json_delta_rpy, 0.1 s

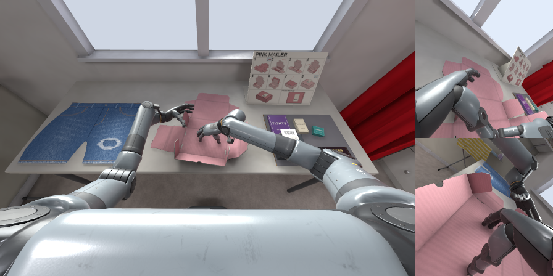R 505 -11 17, 3 2 -100, 20 98 2, 90, tips 17 -7 124, 28 96 125, 6 102 124, -17 100 121. L 616 93 84, -24 -94 -25, -96 19 21, 96, tips 17 37 106, 32 -129 106, 6 -131 107, -21 -131 104. Base. Camera 114 0 670, 53 0 -85, 0 -100 0

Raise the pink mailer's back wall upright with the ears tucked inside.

{"right": {"grip": 0.78}}
